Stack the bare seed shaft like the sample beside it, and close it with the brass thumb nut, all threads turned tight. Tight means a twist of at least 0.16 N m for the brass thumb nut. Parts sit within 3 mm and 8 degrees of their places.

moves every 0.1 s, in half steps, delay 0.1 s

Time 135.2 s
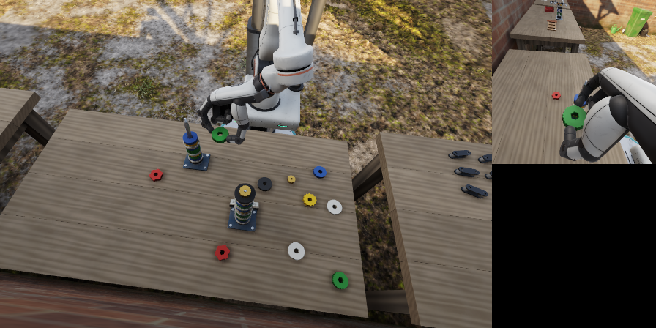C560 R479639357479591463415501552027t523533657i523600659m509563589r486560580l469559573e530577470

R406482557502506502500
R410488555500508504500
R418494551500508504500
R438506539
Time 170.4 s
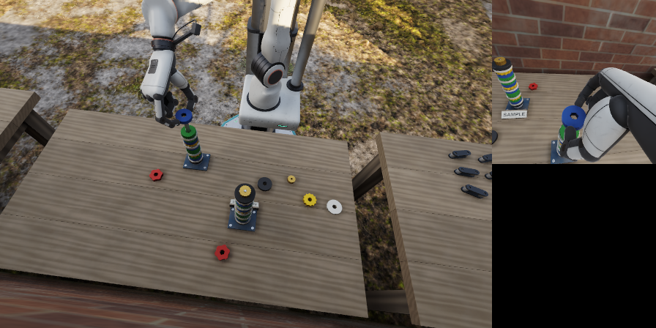C560 R457644372537591479449500414027t523533657i523600659m509564589r486560580l469560573e536577467

R502528502
R500532502
R500548500
R500558500
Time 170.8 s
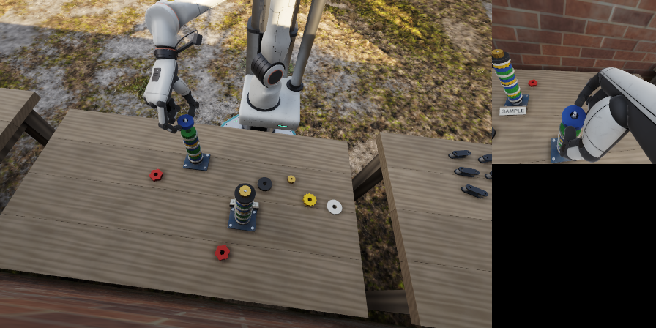C560 R457653372537591479449500414027t523533657i523600659m509564589r486560580l469560573e535577466

R502548502
R500524500
R500508500
hold
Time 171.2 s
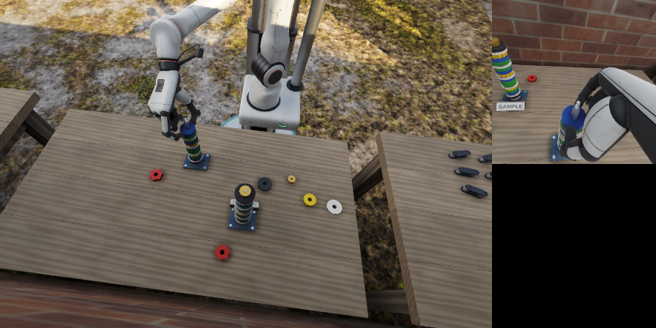C560 R457658372537590478449500414027t523533657i523600659m509564589r486560580l469560573e534576466

hold
R500500502t500504499i500496499
R496496504t500499500i500499500
R480482512500498500500t500499502i500501502
R466466520500496500500t498498504i499501504
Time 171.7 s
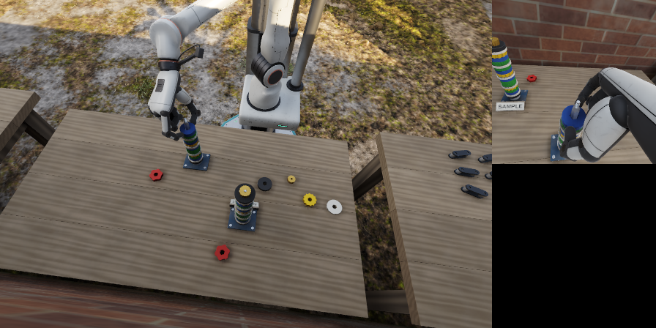C560 R455657373537591479450500413029t523532657i523601660m509564589r486560580l469560573e533576465

R474444514500494500500t499499504
R500434500500490500500t498498503i500502502m500498507r500497504l500500503
R532432484500484500500t500498501i500502500m500499508r500497509l501497507
R558446471500480500500m500499508r500497509l502495506
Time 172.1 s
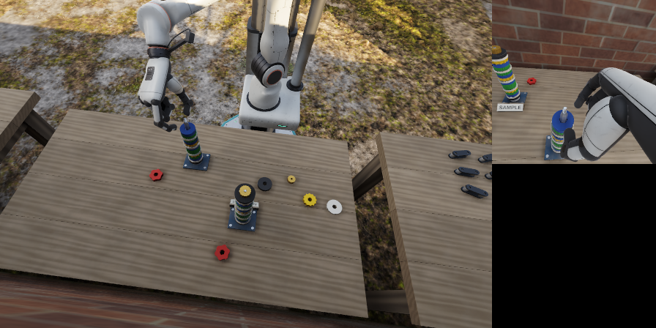C560 R455644373538591481457500410031t521530662i522603663m509562594r486558584l469559576e532576465

R576472463500476500500m500500509r500499504l501497506
R586498459500474498500i500501500m500500508r500500503l500500504
R592522459500476498500m500500506r500500503l500501504
R592538461500476498500m500500503l500500503
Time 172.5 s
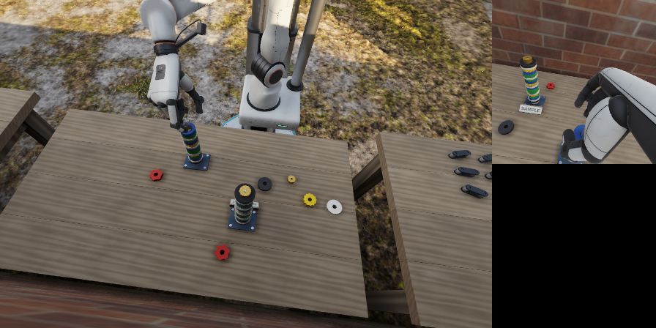C560 R470642366540591488472500404033t522529662i522604663m509562603r486557589l469556582e534577467

R590548463498478498500r500500503
R586554463498480498500r500500503l501499501
R588556463498480498500
R586556465498480498500
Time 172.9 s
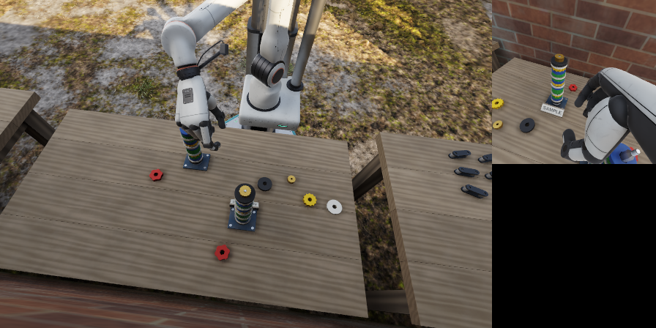C560 R492654357542591497490501400033t522529662i522604663m509562605r486557594l470555584e533576467

R588556465498480498500
R588554465498482500500
R590552465498484500500
R592548467498486498500
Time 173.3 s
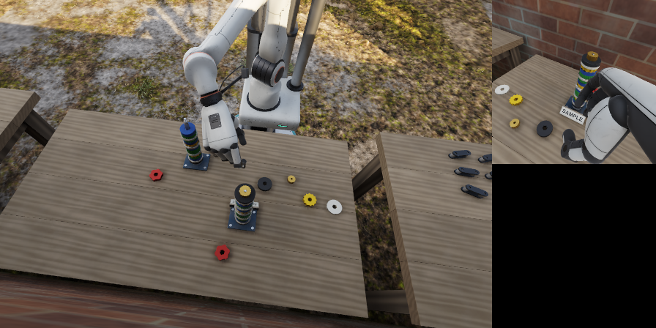C560 R512666349542591503506501400033t522529662i522604663m509562605r486557594l470555584e530576464

R590546469498486498500
R590548469498486500500
R592548467498488500500
R592548469498490498500
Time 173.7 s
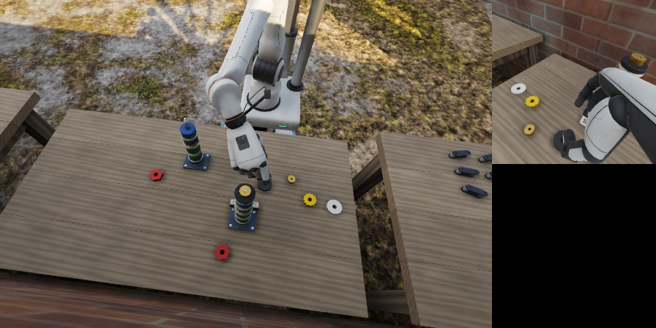C560 R530675343541591508516501401033t522529662i522604663m509562605r486557594l470555584e528577458

R592550471498490498500
R590552471496492498500
R588552473496492498500
R590556475498492498500
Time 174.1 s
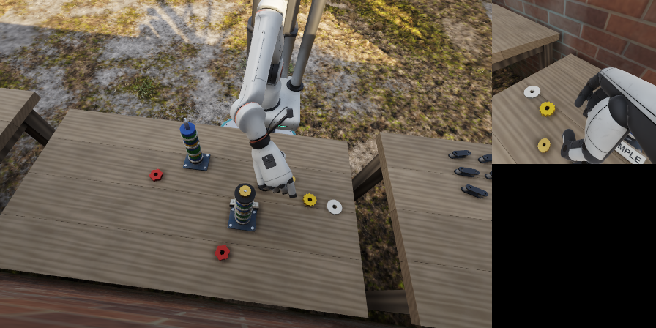C560 R550686337541591511524501403033t522529662i522605663m509562605r486557594l470555584e527578448

R586560475498494498500
R576562477498496498500
R558560483498496500500
R534550492
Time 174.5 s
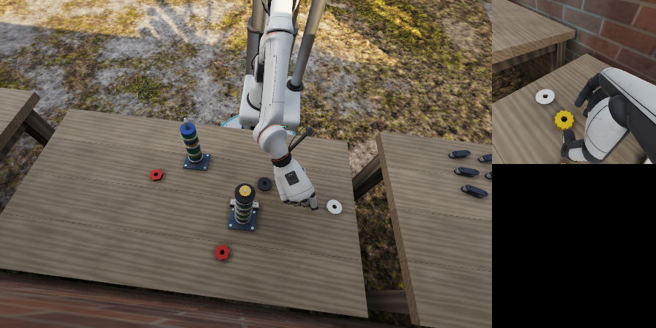C560 R569701331540591514531502405033t522529662i522605663m509562605r486557594l470555584e530581435

R514528496
R502508500
hold
hold
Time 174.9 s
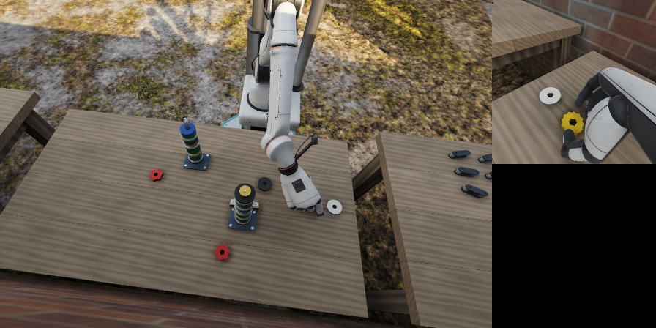C560 R571704330540591513531501405033t522529662i522605663m509562605r486557594l470555584e530582432

hold
hold
hold
R498498502
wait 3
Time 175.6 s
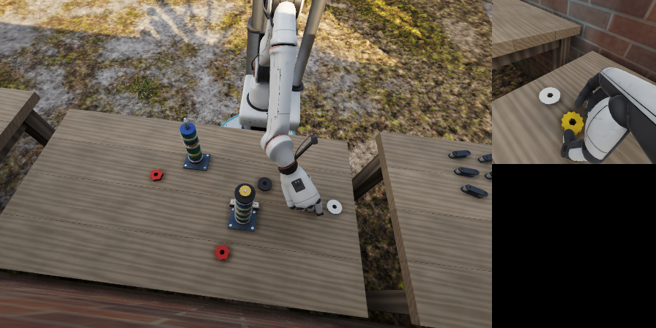C560 R571704331540591513530500405033t522529662i522605663m509562605r486557594l470555584e530582432

R498516502
R498532502
R498530502
R498516502
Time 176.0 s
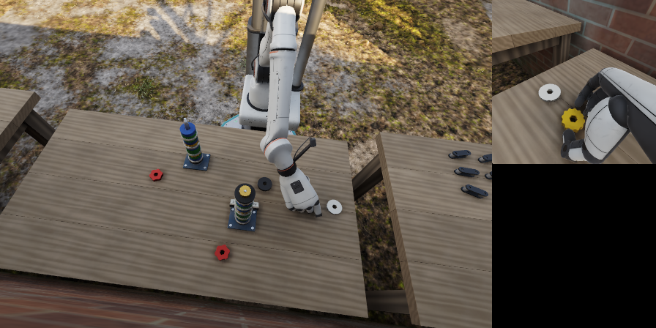C560 R571710331540591513530501405033t522529662i522605663m509562605r486557594l470555584e530583429

R498506502
hold
Rt500499500
hold
Rt501501495i501497495
Rt500501500i500498500
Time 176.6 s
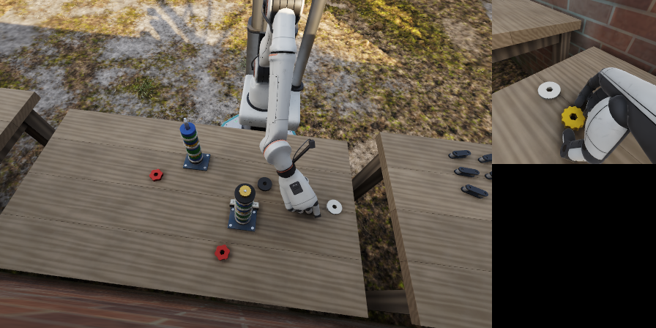C560 R570710331540591513530501405032t523529660i523604662m509562605r486557594l470555584e530584428

Rt500506499i500495499m500500497r500501497l500501498
Rt500509498i501492498m500499495r500500496l501500496
Rt500510496i501491496r500500496l501500496
Rm500500495r500500496l501501496
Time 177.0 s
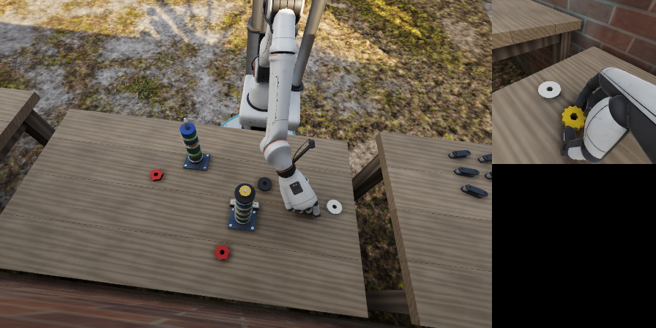C560 R570711331540591513530501405026t522533658i523600660m509561601r486557590l470556581e530584428

Rm500500495r500500496l501501496
Rt501507498r500500496
R500496502i501493497m500500496r499501496l500500497
R500492502m500500496r499501496l500500497
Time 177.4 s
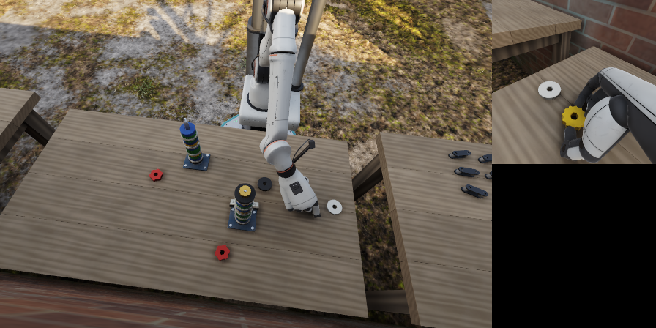C560 R570710331540591513530500405027t523533657i523600660m509562596r486557585l471557577e530584428

R496484502
R482464506m500501496r500501497l500501497
R466444512500502498500
R446432522500504498500
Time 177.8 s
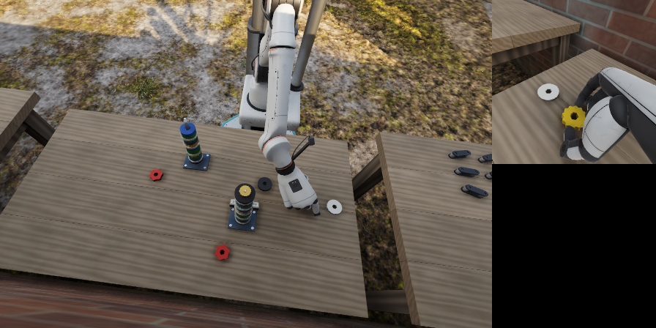C560 R567703332541590513529500404027t523533657i523600659m509563591r486558582l470558574e529581434

R428430527500504500500t501508497i501493497m500502498r499502498l500502499
R416430531500506502500
R414434533502506500500
R414436533502506500500r500502499
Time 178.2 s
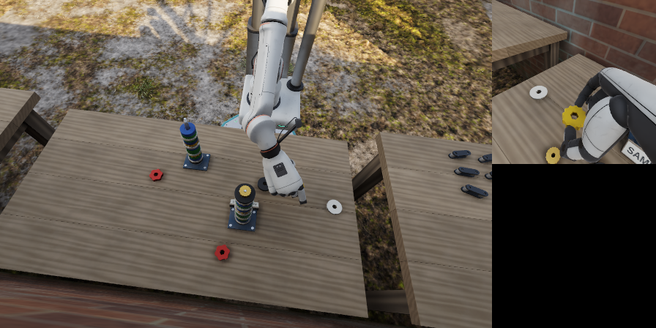C560 R550688338542590509524499403028t523533656i523600658m509564589r486559580l469560573e527578449

R412438531502506500500
R412440531502506502500
R410440533504506502500
R410440533504506500500
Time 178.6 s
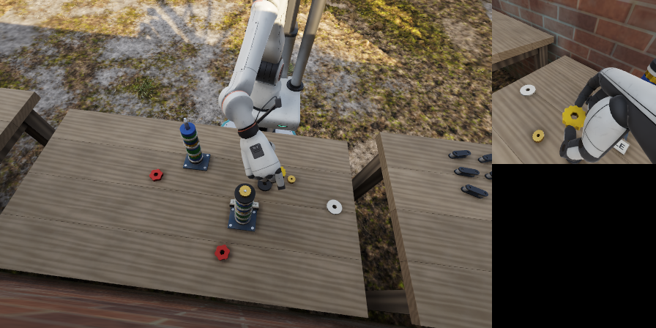C560 R531675345542591507519499402028t523533656i523600658m509565589r486561579l469560572e528576459

R408440533502508500500
R410444533502508500500
R412442531502510502500
R414440531504512502500
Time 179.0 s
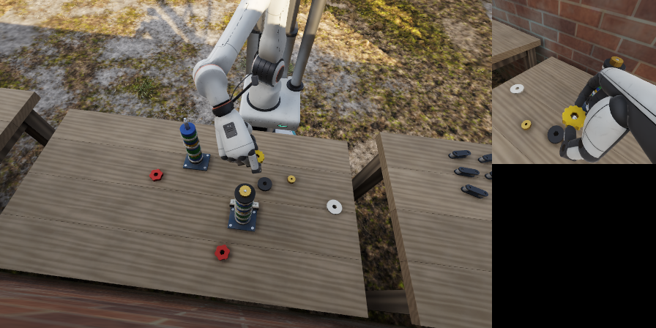C560 R511662351543590503511499401028t523533656i523600658m509565589r486561579l469560572e531576464

R414434533504514500500
R418434531502514500500
R420432531502512500500
R418436533502512500500
